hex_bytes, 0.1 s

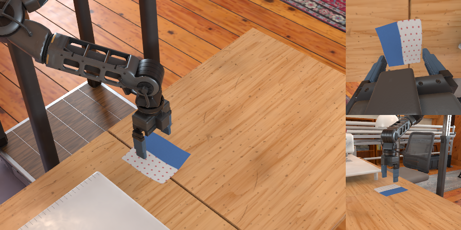R -95 1123 1032, 0 100 0, -60 0 -80, 94. Camera 1193, -3 71 71, 100 4 0

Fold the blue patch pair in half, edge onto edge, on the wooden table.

82B7EA860800800800000
